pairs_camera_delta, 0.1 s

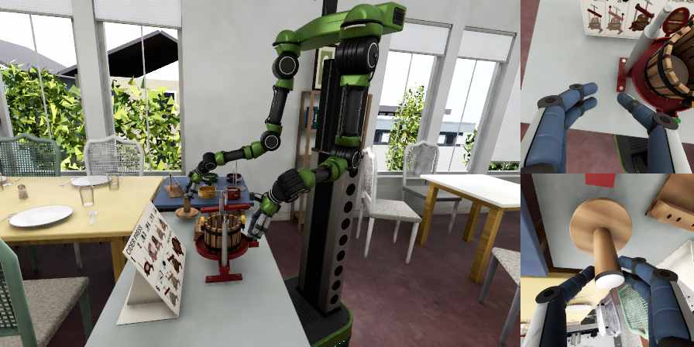R -401 125 1432, -40 91 -8, 56 17 -81, 29, tips 0 -23 145, 12 23 146, -12 22 146. L -28 207 916, -51 86 7, -22 -22 95, 27, tips 0 23 145, 12 -22 147, -12 -21 146. Base. Camera 1386, 5 -96 -27

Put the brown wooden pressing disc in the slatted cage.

R: position x=+28 y=-16 z=-59 rotation rx=-0.8 ry=-2.8 rz=+0.4 grip=-15 thumb thumb_x=+0 thumb_y=+19 thumb_z=-7 index index_x=+0 index_y=-17 index_z=-6 middle middle_x=+0 middle_y=-15 middle_z=-5 | L: position x=+0 y=+0 z=+0 rotation rx=+0.1 ry=+0.0 rz=+0.0 grip=+1 index index_x=+0 index_y=-1 index_z=+0 middle middle_x=+0 middle_y=+0 middle_z=+0 | base forward=+0 left=+0 turn_left=+0.0
